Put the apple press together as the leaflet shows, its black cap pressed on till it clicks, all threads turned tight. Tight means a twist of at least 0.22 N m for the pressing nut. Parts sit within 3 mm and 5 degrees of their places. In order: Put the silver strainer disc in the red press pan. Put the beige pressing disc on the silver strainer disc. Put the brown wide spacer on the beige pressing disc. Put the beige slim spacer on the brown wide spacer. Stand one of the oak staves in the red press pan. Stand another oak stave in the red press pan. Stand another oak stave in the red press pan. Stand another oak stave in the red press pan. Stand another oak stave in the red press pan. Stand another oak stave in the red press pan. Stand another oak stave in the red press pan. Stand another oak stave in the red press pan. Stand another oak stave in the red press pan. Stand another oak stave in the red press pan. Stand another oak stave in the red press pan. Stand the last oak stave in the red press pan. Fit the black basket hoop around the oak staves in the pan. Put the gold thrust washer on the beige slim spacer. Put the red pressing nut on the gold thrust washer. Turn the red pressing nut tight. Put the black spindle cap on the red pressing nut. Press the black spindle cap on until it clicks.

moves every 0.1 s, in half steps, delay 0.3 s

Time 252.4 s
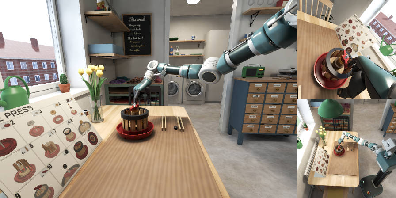C514 R490557447500600500420500440049t515504624i514592625m507544574r490540566l478540559e575511417

R477500443i501500500
R456500458
R445500477t500504500i501499500
R445498503t500506500i500496500
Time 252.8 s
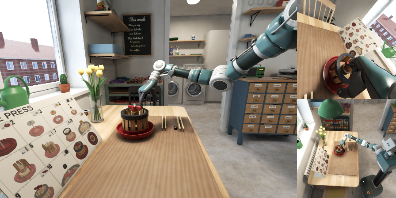C514 R496557436500600500420500440046t516504624i514586626m507544574r490540566l478540559e585519416

R454496523
R474496520t499505500i499496499
R494496509t499505500i499496499
Rt500499500i500495500
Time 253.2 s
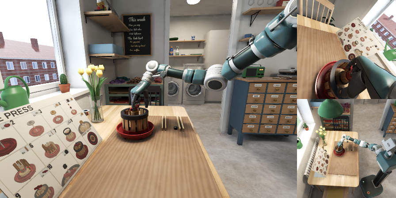C514 R485557431500600500420500439043t516507624i516584626m507544574r490540566l478540559e575517413

Ri500495500
hold
Ri500495500
hold
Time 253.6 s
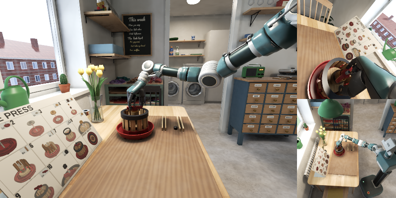C514 R481557434500600500420500439036t515512624i515581625m507544574r490540566l478540559e570514413

Ri499495500
Rt500510500i500492499
R501500496t501527496i502476494m500500497r500500498l501500498
R491502490t503541490i505462487r500500497
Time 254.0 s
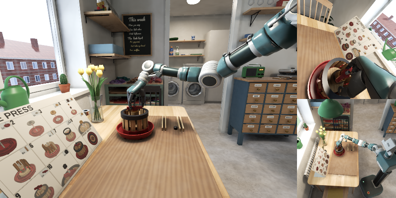C514 R481557434500600500420500439038t515508624i516578626m507544574r490540566l478540559e570514413

R490502488t503537488i505461485m500500497l501501497
Rt504530488i503462483m500500497r500500497
R505500493500518500500t508532486m500500497r500500497l501500498
R505500497500556500500t509534485i502464483m500500497l500500498
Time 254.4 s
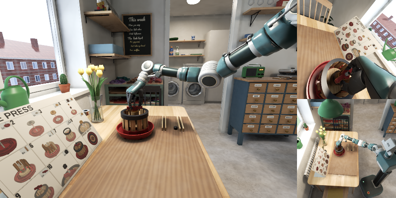C514 R479557434500600500420500440011t514529622i523566624m507544572r490540564l479540557e569514412

R504502499500586498500t509536483i505463482m500500497r500500497l500500498e555552489
R504502499498598500500m500500497l500500498
R502502498498600500500
R502502498500600500500t509535484i506461481m500500497r500501498l500501498e509542461
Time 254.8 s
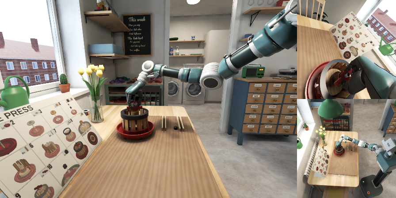C514 R479557433500600501407501463011t513529623i516566625m507544568r490540561l479540555e576520412

R502502498500600500500
R502502498500602500500
R502502500500602498500t511537483i506459480m500501498r500501498l500501499
R502502500500602498500
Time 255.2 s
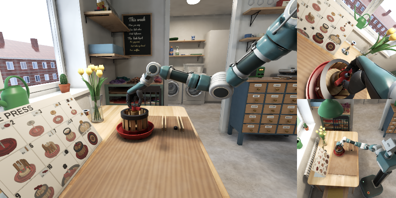C514 R479557433500600500403501525011t512530623i517566625m507544565r490540559l479540553e580527407

R504502501500584498500t516538482
R506502499500546498500t520539482i505460479r499502499
Rt523539481
hold
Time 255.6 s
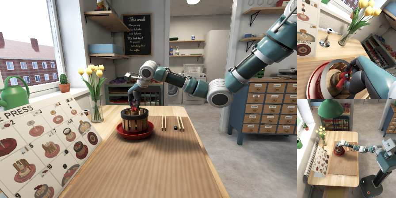C514 R478557432499600500451500587010t504530622i518564625m507545563r490542556l478542551e569532393

Rt525540481
R508502501501484496500t516523493i501476491
R508502501501442496500t502502500i500498500
R508502501501430496500t498500499i500501500
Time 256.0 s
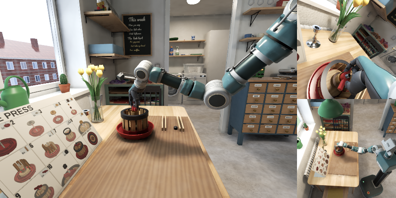C514 R478557432498600500460499592009t503530622i519564625m507545562r490543556l478542551e568532392

R504502499500458498500t494500499i499501500
Rt496498499i499501499
Rt499496500i500501500
Rt503491501i498508500m500499504r500499502l500499501
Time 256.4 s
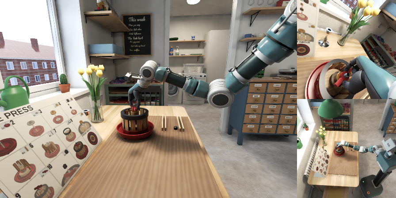C514 R480557433500600501433499574012t507529623i520566626m507545562r490543556l478542551e575532397

Rt507492502i497509500m500498507r500498506l501498505
Rt509494502i496509499m500498508r500499504l500499503
R500500498t507497502i497502500m500500506r500497504l501498505
Rt505499501i498498500m500501505r500498504l500500503
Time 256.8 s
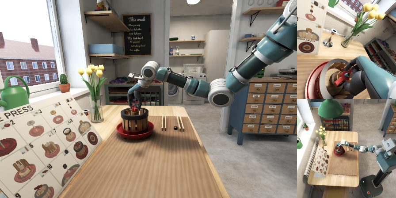C514 R479557433500600500429500571017t504525622i519569626m507545563r490543556l478542551e575532398

hold
Rl500500502
Rt501500500r500500502
hold
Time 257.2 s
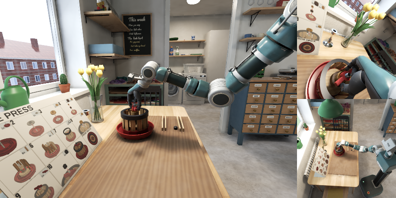C514 R479558433500600500429500571026t513519624i515576626m507543572r490540562l478540557e575532398

Rm499500501r500501501l501500501
R502494500r500501501
R502472500l501499501
R504446499t500502500i500497500
R510430500t501503500i501496500
R522434502500502500500t502514497i502486497m500500498r500500498l500500498
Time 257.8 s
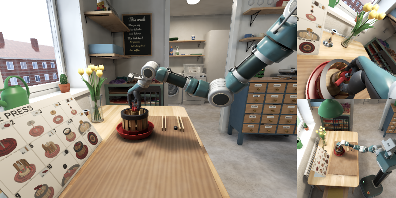C514 R479557433501600500429500571025t515519624i515574625m506544574r490540566l479540559e575532398

R540464505500514500500t500503500i500498500m501500500r500501500l500501500
R557502510500528500500t501510498i501490498m500500499r500500499l500500499
R569534510498536500500t499496501i498505501m500500501r500500501l500500501
R575550511498536500500i499504501
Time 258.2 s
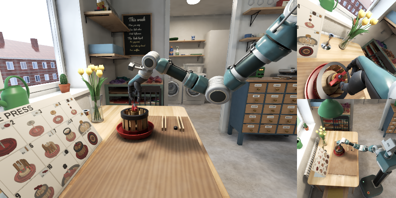C514 R482544433500600500431500572014t516526623i516566624m506544573r490540565l479539559e575530400

R579558511500536498500e556532481
R581558513500536498500t500497501e556528481
R581558513500536498500
R579558513500536500500
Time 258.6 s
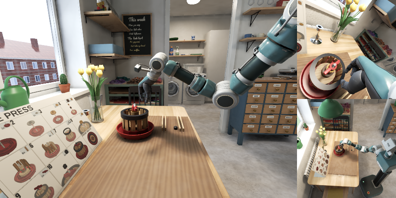C514 R494550435499600499448500585015t515526624i515568625m506544574r490540566l479539559e582536397

R579558511500536500500
R579558511500536498500
R581558513500536498500
R579556513500534500500
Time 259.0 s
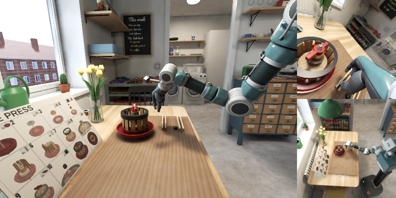C514 R511563438500600500473500596019t515523625i515570626m506544574r490540566l479539560e594542392

R571552510500532500500e536512478
R560544508500528498500
R537526506500518498500
R516510501
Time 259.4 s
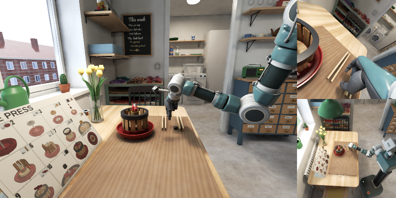C514 R528575441500600499499501600019t515523625i515570626m506544574r490540566l479539560e604547384

hold
hold
hold
hold
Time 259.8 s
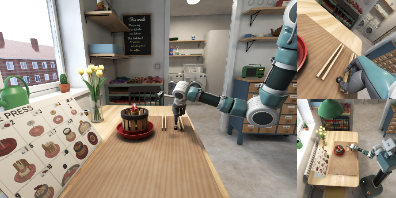C514 R537582443500600499513501599019t515523625i515570626m506544574r490540566l479539560e608548381

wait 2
R501518496
R501536496
R501544496
R501538496
R501524496
